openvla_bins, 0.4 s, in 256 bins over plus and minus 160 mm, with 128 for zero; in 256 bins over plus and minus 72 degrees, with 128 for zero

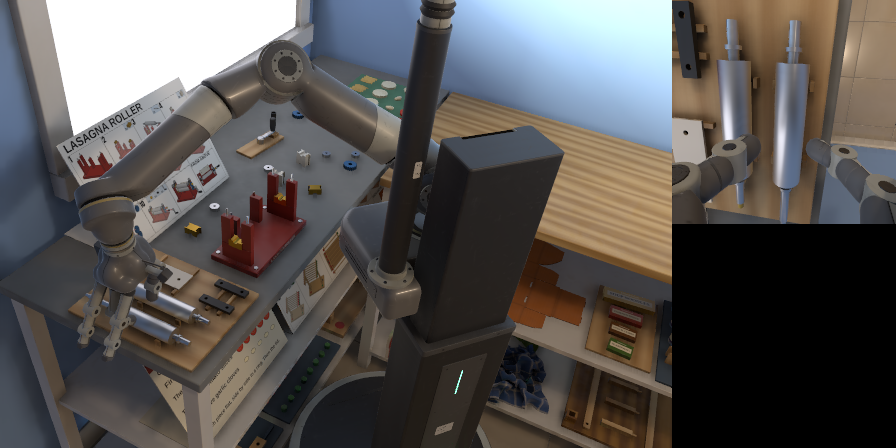R -392 162 1256, -1 70 71, -46 63 -63, 42, tips 0 -34 176, 30 124 157, 0 32 178, -30 124 157. Base. Camera 1870, 8 -78 -62

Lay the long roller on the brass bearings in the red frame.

127 131 130 128 128 127 71 128 128 128 128 128 128 128 128 128 128 128 128 128 128 128
